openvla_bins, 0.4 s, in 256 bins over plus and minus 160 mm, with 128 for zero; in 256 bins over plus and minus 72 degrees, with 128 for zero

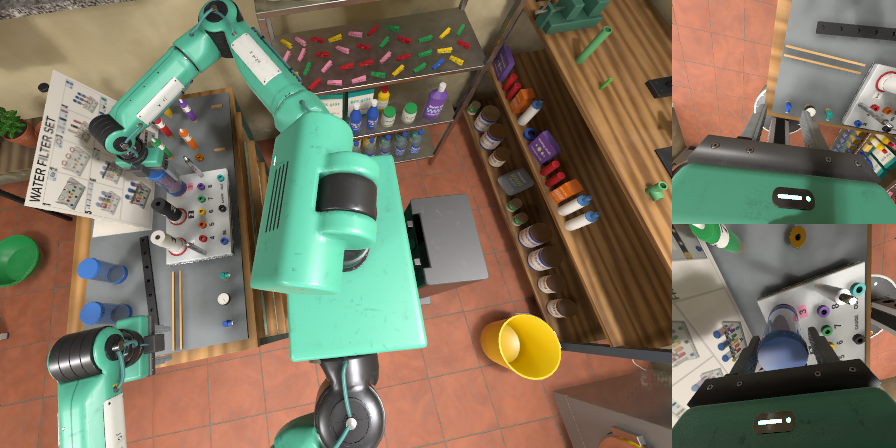R -524 -145 902, 1 32 95, 100 -2 -1, 69. L -380 266 661, 2 31 95, -21 -93 31, 50. Base. Camera 1836, -1 -31 -95

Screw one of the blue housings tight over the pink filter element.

128 128 128 127 101 48 161 128 128 128 128 128 128 115 128 128 128
